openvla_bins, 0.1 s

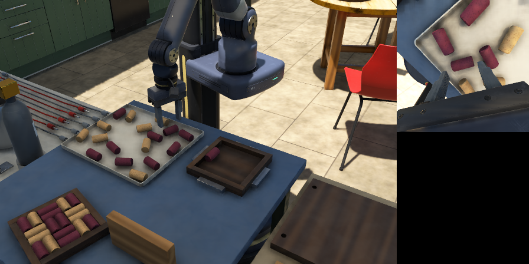R -91 -38 1201, 3 83 56, -80 35 -48, 58. Base. Camera 692, -3 -83 -56

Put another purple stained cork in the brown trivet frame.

129 132 131 128 128 128 135 128 128 128
